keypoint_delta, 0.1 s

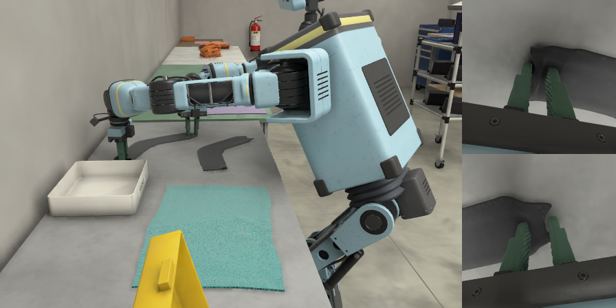R -163 517 1696, -5 100 -2, 91 5 41, 23. L -381 517 1417, 0 100 6, 14 -5 99, 18. Base. Camera 1330, 0 34 94, 100 1 0

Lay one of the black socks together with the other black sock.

R500503500504502503496501499 L499503500500501492502500503 B500500500
